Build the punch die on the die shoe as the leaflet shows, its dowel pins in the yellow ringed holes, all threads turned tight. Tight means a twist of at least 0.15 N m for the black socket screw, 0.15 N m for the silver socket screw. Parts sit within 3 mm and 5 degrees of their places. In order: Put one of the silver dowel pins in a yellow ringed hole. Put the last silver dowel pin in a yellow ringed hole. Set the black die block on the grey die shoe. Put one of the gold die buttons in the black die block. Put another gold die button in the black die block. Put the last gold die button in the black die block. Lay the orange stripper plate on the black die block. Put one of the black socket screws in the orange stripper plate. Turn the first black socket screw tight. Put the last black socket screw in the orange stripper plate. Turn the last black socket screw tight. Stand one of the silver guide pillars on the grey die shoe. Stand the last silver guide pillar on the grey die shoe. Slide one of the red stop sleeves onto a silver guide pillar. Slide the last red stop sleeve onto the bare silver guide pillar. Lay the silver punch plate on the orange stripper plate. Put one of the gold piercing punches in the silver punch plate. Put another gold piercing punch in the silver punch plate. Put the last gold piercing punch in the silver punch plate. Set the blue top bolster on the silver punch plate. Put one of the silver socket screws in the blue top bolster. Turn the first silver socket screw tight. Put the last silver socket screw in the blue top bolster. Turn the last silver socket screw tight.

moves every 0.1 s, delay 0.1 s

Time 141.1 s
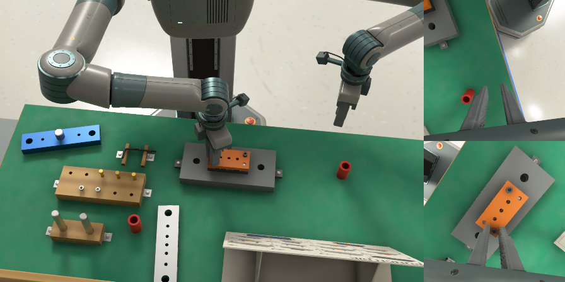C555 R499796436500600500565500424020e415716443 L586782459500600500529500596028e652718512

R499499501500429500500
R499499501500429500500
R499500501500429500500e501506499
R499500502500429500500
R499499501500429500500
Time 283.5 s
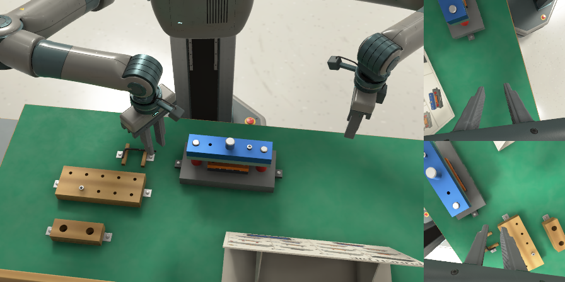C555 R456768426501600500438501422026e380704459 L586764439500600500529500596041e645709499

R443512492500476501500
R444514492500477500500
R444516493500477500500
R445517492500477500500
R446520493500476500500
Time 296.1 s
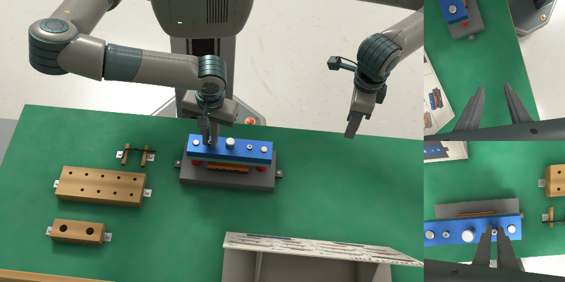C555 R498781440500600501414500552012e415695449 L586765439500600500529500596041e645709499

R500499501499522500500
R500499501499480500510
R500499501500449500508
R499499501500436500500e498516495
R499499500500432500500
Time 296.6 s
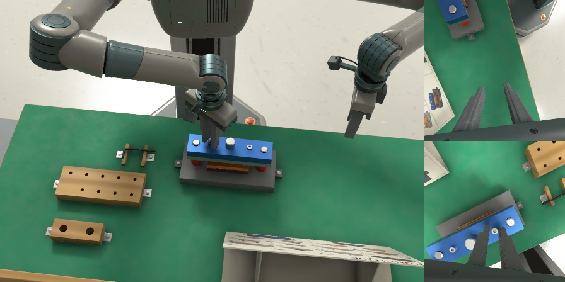C555 R498781440500600500414500552019e415697448 L586765439500600500529500596041e645709499

R498499501500431500500
R499499501500432500500
R499499501500432500500
R499500501500432500500e498515496
R499499501500432499500
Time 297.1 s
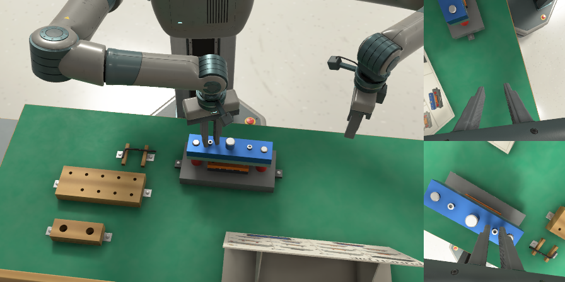C555 R498781440499600500410499456019e414703446 L586765439500600500529500596041e645709499

R499500501500432500500
R499499501500432500500
R499500501500432500500
R499499501500432500500e500513497
R499499501500432500500
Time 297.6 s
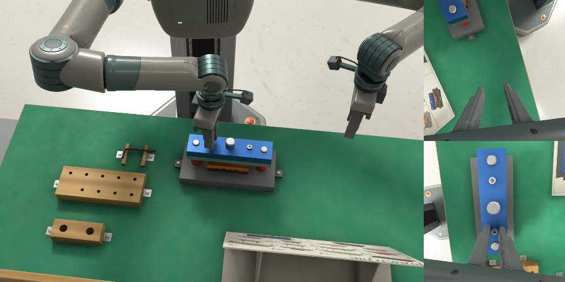C555 R498781440500600500498500400019e413709445 L586765439500600500529500596041e645709499

R499499501500432500500
R499499501500432500500e500511498
R499500501500432500500
R499499501500432500500
R499499501500432500500
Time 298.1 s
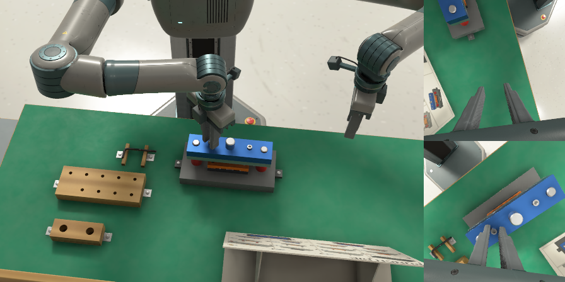C555 R498781440500600500583500444019e413714444 L586765439500600500529500596041e645709499

R499499501500432500500e502510498
R499499501500435500500
R499499501500454500500
R499500502500475500500
hold
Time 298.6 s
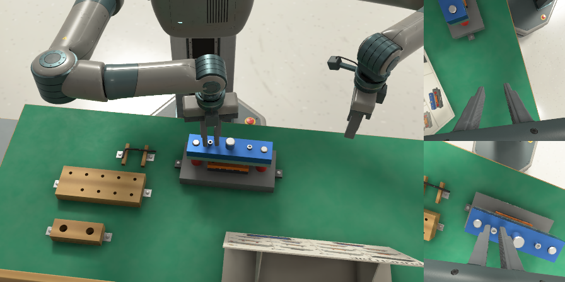C555 R498781440500600500598500520019e413717444 L586765439500600500529500596041e645709499

hold
R499499501
hold
R499499501500512500481
R498499500500534500500
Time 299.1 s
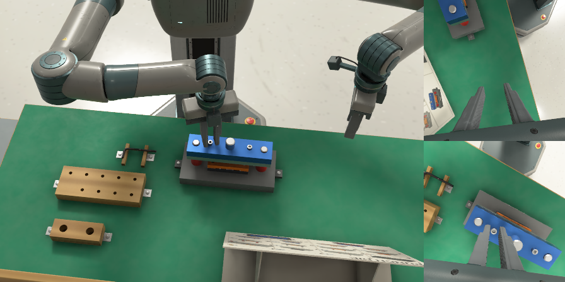C555 R498781440500600500598500519011e413717444 L586765439500600500529500596041e645709499

R499499501500554500500e502493501
R499499501500564500500
R499499501500567500500
R499499501500568500500
R499499501500568500500e501488502
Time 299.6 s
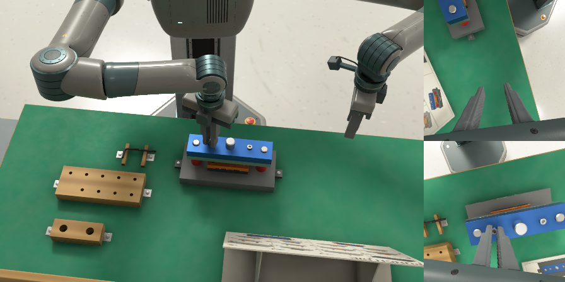C555 R498781440500600500571500430011e413714444 L586765439500600500529500596041e645709499

R499499501499568500500
R499499501499568500500
R499499500500568500500
R499499500500568500500
R499499500500568500500
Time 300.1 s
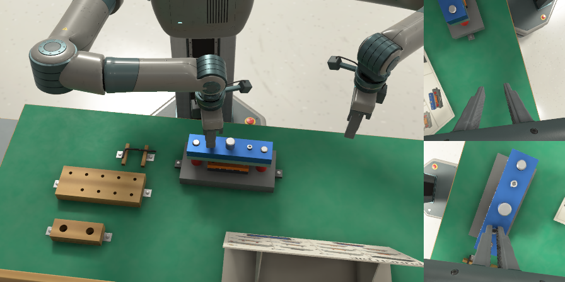C555 R498781440500600500490500401011e413709445 L586765439500600500529500596041e645709499

R499499500499568500500e502486503
R499499500499568500500
R499499500499569500500
R499499500500569500500
R499499500500568500500
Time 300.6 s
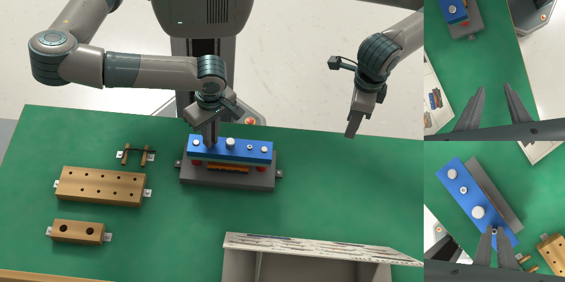C555 R498781440500600500411500455011e414703447 L586765439500600500529500596041e645709499

R499499500500568500500
R499499500499568501500e505483504
R499499500499568501500
R499499500500568501500
R499499500500568500500
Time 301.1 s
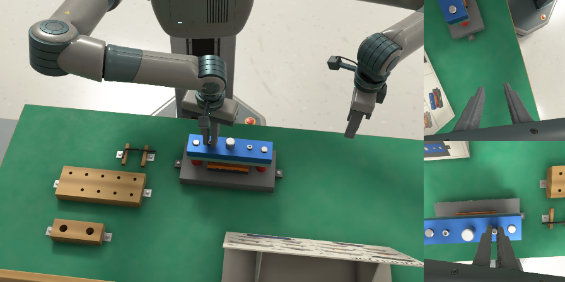C555 R498781440500600501419500559011e415697448 L586765439500600500529500596041e645709499

R499499500500544500500
R499499501499500500500
R499499501499460500510
R499499500500437500508e498514495
R499499500500430500500
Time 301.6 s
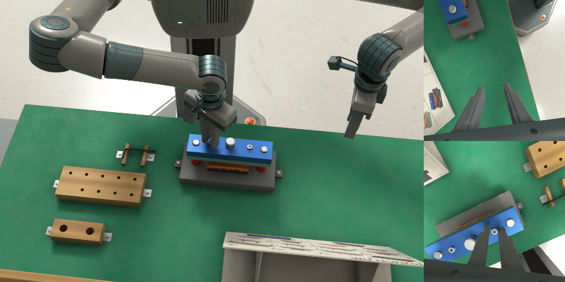C555 R498781440500600500413500550019e415697448 L586765439500600500529500596041e645709499

R499499501500429500500
R499499502500429500500
R499500502500429500500
R499500501500429500500
R499499501500429499500e498514497
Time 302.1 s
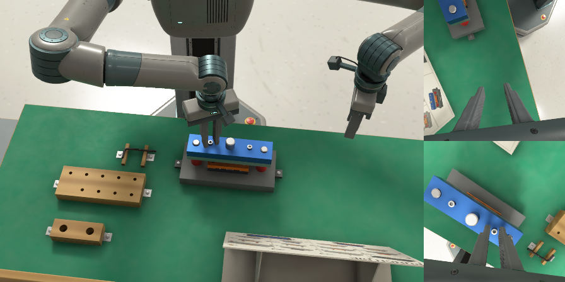C555 R498781440500600500413500450019e414704446 L586765439500600500529500596041e645709499

R498499501500428500500
R499499501500428500500
R499500501500428500500
R499499501500429500500
R499499501500429500500
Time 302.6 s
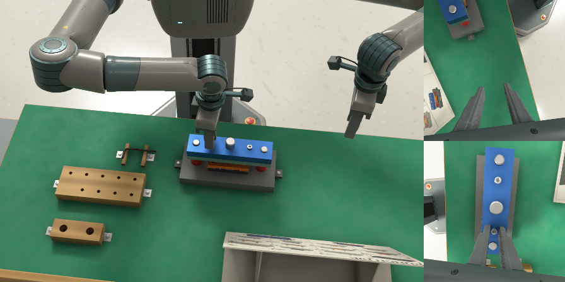C555 R498781440500600500500500400019e413709445 L586765439500600500529500596041e645709499

R499499501500429500500e500510498
R499499501500429500500
R499499501500429500500
R499499501500429500500
R499499501500428500500
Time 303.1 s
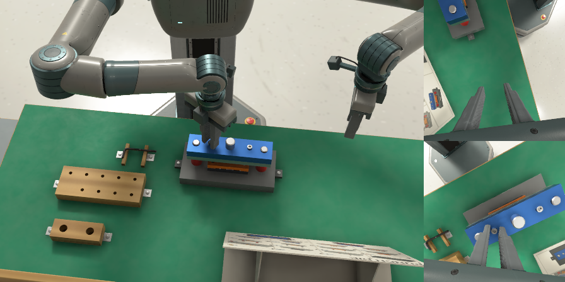C555 R498781440500600500586500449019e413714444 L586765439500600500529500596041e645709499

R499500501500428500500
R499500501500428500500e502511498
R499500501500429500500
R499499501500429500500
R499499502500429500500
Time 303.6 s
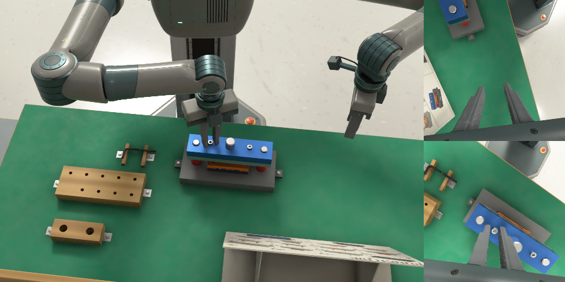C555 R498781440500600500581500558019e413719444 L586765439500600500529500596041e645709499

R499499501500429500500e502507499
R499499501500441500500
R499499501500463500500
R499499501500496500481
R499499501499530500500
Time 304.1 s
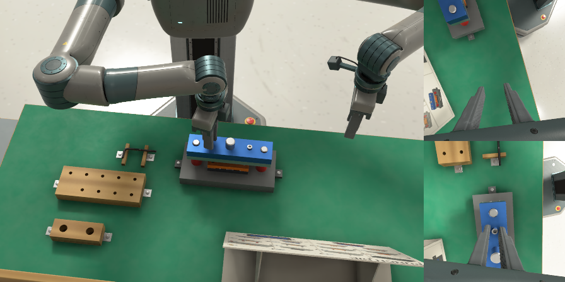C555 R498781440500600501534499594017e413721443 L586765439500600500529500596041e645709499

R499500501499555500500
R499500501499567500500
R499500501500571500500e500491501
R499500501500571500500
R499500501500572500500
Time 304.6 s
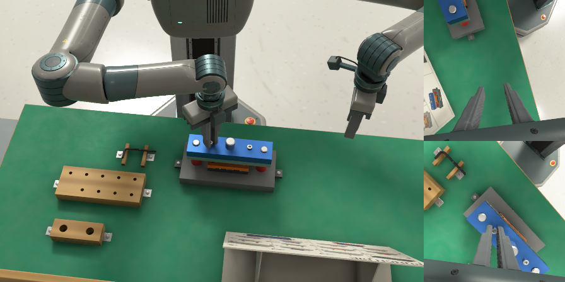C555 R498781440500600500595500532011e413717444 L586765439500600500529500596041e645709499

R499500501500571500500
R499500501500571500500
R499500501500571500500e499489502
R499500501500572500500
R499500501500572500500
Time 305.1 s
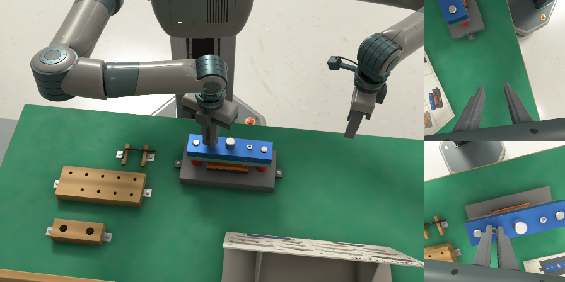C555 R498781440500600500575500434011e413713444 L586765439500600500529500596041e645709499

R499500501500571500500
R500500501499571500500
R500500501499571500500
R500500501499572500500
R500500501499572499500e500486503
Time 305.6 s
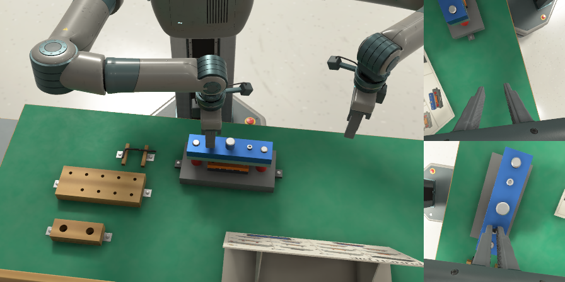C555 R498781440499600500471500404011e414709445 L586765439500600500529500596041e645709499

R500500501499572499500
R499500500499571499500
R499500500500571500500
R499500500500571500500
R499500500500571500500
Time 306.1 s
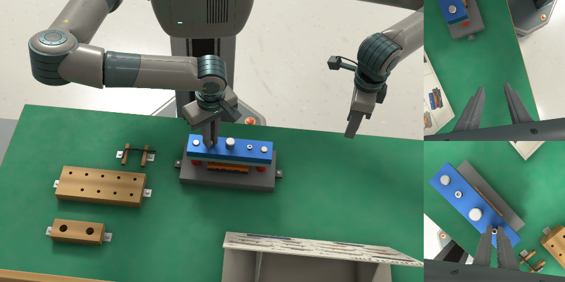C555 R498781440500600501406500467011e414703447 L586765439500600500529500596041e645709499

R499500500499572500500e504484504
R499500500499572500500
R499500500499572500500
R499500500500571500500
R499500500500559500500
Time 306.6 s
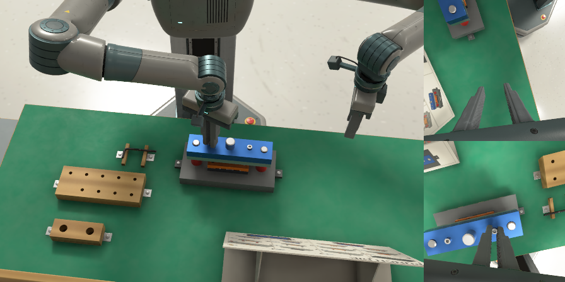C555 R498781440500600500431500573011e415696448 L586765439500600500529500596041e645709499

R499499500500536500500
R499499500500516501500
hold
hold
hold
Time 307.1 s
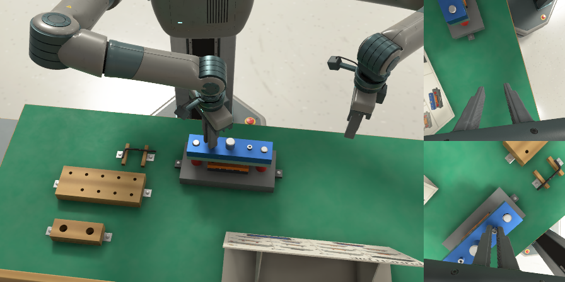C555 R498781440500600501449499586011e416694449 L586765439500600500529500596041e645709499

R499500501499476500510
R498500501499453500508e498511496
R498500501500435500500
R499499501500430500500
R499499501500429500500
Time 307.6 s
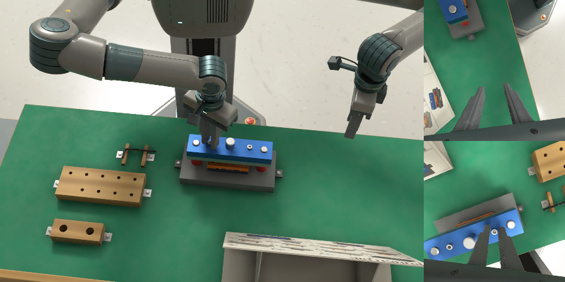C555 R498782440499600500409499541019e415698448 L586765439500600500529500596041e645709499

R499499501500428499500
R499500501500428500500e498516496
R499499501500428500500
R499499501500429500500
R499499501500429500500
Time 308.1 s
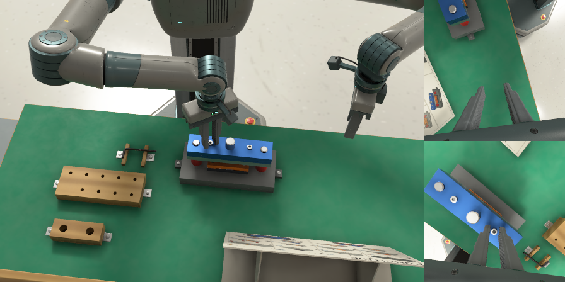C555 R498781440499600500419500441019e414705446 L586765439500600500529500596041e645709499

R499500501500429500500
R499500501500429500500e499513497
R499499501500429500500
R499499501500429500500
R499499502500428500500
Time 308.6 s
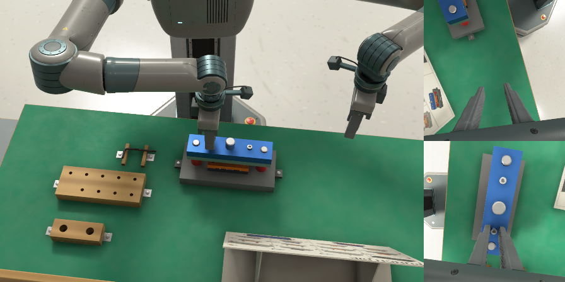C555 R498781440500600500520500402019e413710445 L586765439500600500529500596041e645709499

R499499501500428500500
R499500501500428500500e500511498
R499499501500429500500
R499499501500429500500
R499499501500429500500
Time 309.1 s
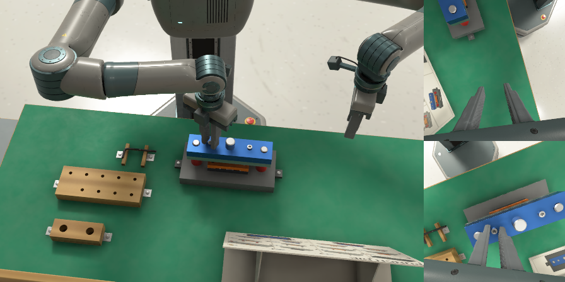C555 R498781440500600500591500459019e413715444 L586765439500600500529500596041e645709499

R499499501500429500500
R499499501500428500500
R499500501500428500500e501507499
R499500501500428500500
R499499501500429500500
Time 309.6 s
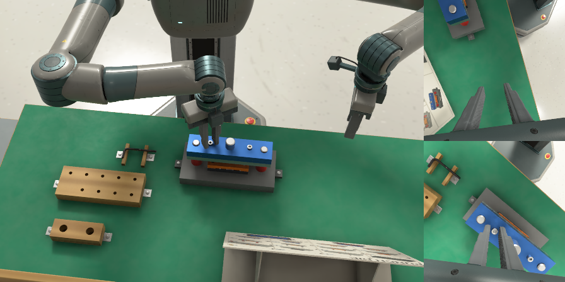C555 R498782440501600500581499559019e413719444 L586765439500600500529500596041e645709499

R499499502499433500500
R499499501499452500500
R499499501499477500482
R499499501500514500500
R499499501500543500500
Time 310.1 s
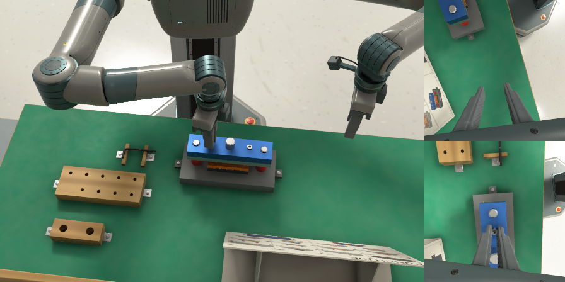C555 R498781440500600500536500593011e413721443 L586765439500600500529500596041e645709499

R499499501500563500500
R499499501500570500500e501490501
R499499501500571500500
R499499501500571500500
R499499501500571500500
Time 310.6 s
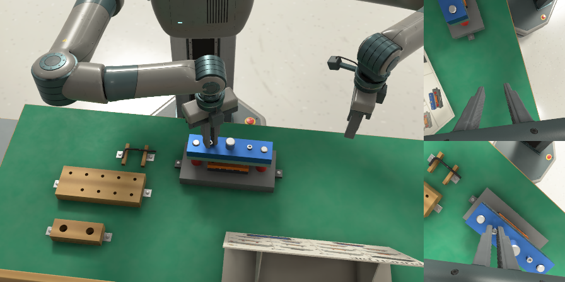C555 R498782440500600500599500512011e413717444 L586765439500600500529500596041e645709499

R499499501500571500500
R499499501500572500500e501491501
R499499501500572500500
R499499501500572500500
R499499501500571500500
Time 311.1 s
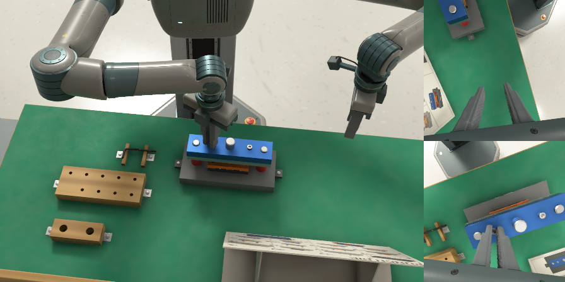C555 R498782440500600500568500427011e413714444 L586765439500600500529500596041e645709499

R499499501500571500500e501489502
R499499501500571500500
R498499501500571500500
R498499501500571500500
R498499501500572500500e503488502
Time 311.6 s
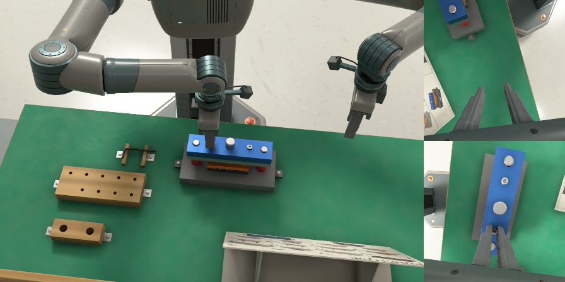C555 R498782440500600500472500404011e413709445 L586765439500600500529500596041e645709499

R498499501500572500500
R499499501500572500500
R499499501500571501500
R499499501500571501500e505485503
R499499501500571501500
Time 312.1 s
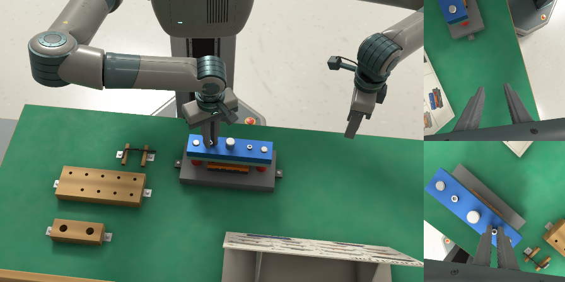C555 R498782440500600501401500487011e414703446 L586765439500600500529500596041e645709499

R499499501500571500500
R499499501499572500500
R499499501499572500500e505483505
R499499501500564500500
R499499501500525500500
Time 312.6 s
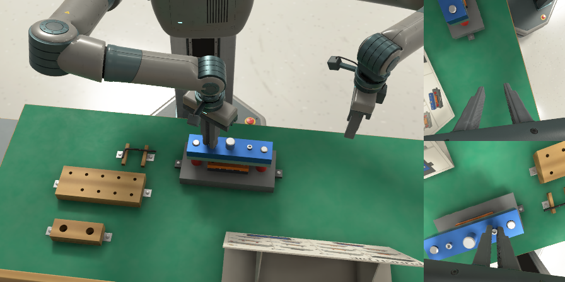C555 R498782440500600500430500572011e415696448 L586765439500600500529500596041e645709499

R499499501500480500510
R499499501500446500508
R499499501500433500500
R498500501500429500500e499516495
R498499501500429500500
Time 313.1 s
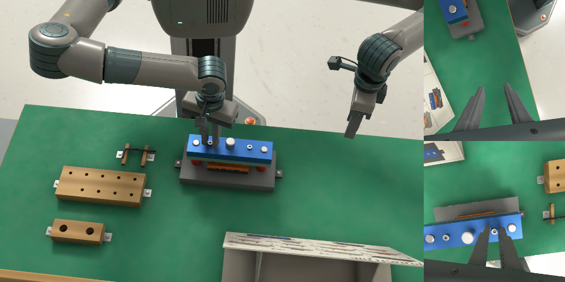C555 R498782440500600500402500520019e414701447 L586765439500600500529500596041e645709499

R499499501500428500500
R499499501500429500500
R499500501500429500500
R499500501500429500500
R499500501500428499500e500514497
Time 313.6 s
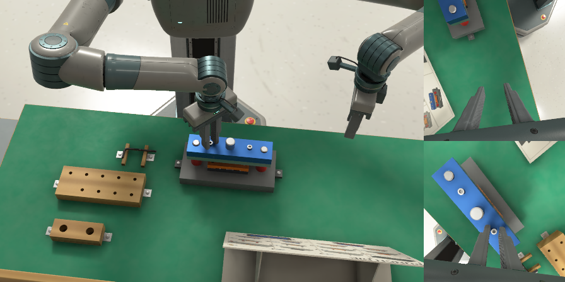C555 R498782440499600500441500419019e413707445 L586765439500600500529500596041e645709499

R499499501500428499500
R499499501500429499500
R499499502500429500500
R499499501500429500500
R499499501500428500500e501511498
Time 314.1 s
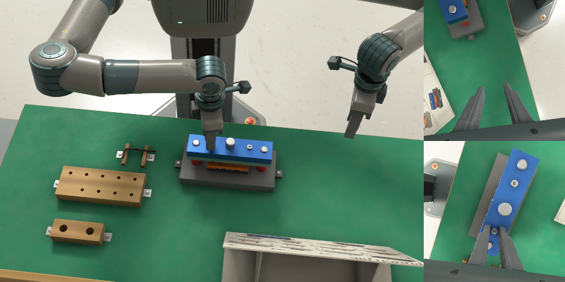C555 R498782440500600500541500409019e413712445 L586765439500600500529500596041e645709499

R499499501500428500500
R499499501500429500500
R499500501500429500500
R499500501500429500500e502510498
R499499501500428500500
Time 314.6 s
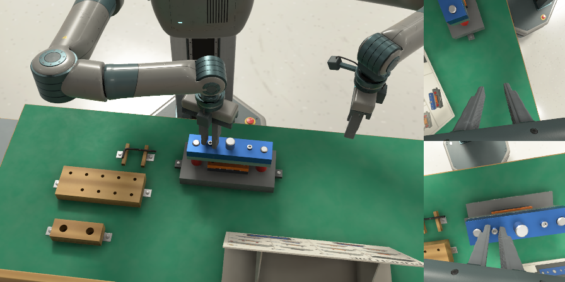C555 R498782440500600500598500479019e413717444 L586764439500600500529500596041e645709499

R499499501500428500500
R499499502500429500500
R499499501500429500500
R499499501500429500500e502508499
R499500501500432500500
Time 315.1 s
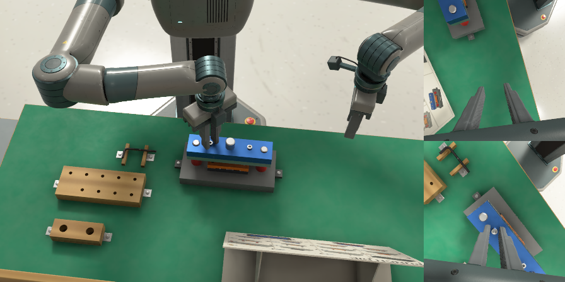C555 R498782440500600500567500574019e413720443 L586765439500600500529500596041e645709499

R499499501500452500500
R499499501500474500500
R499499501
hold
hold
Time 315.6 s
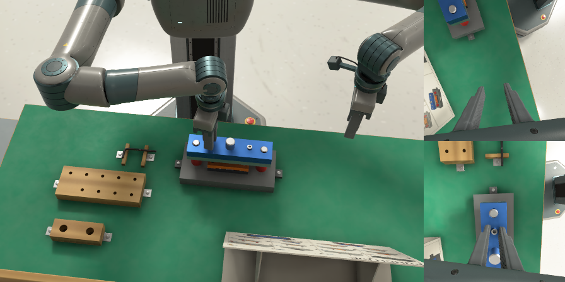C555 R498782440500600501530500595019e413722443 L586765439500600500529500596041e645709499

hold
hold
hold
R498499501
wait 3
R499499501500523499481
R500499501499546500500e499493501
R499499501499565500500
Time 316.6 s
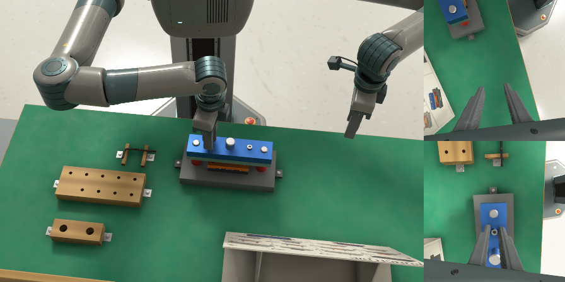C555 R498782440500600500549500587011e413721443 L586765439500600500529500596041e645709499

R499499501500570500500
R499499501500572500500
R499499501500571500500
R499499501500572500500
R499499500500571500500e500490501
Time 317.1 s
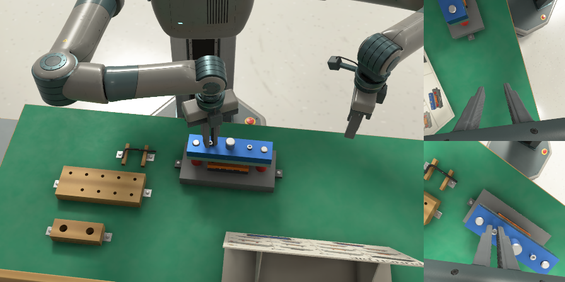C555 R498782440500600500600500502011e413718444 L586765439500600500529500596041e645710499

R499499500500572500500
R498499500500571500500
R498499501499572500500
R498499501499571500500
R498499501500572500500e501488502
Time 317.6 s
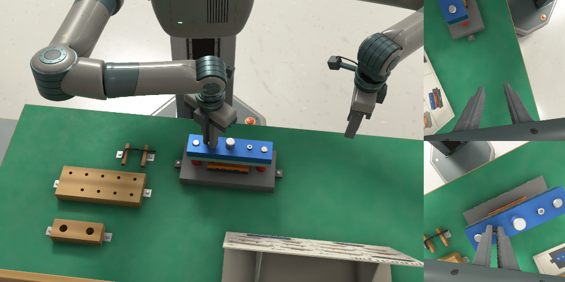C555 R498782440500600500560500420011e413713444 L586765439500600500529500596041e645709499

R498499501500571500500
R498499501500572500500
R498499501500571501500
R498499501500572501500
R498499502500571500500
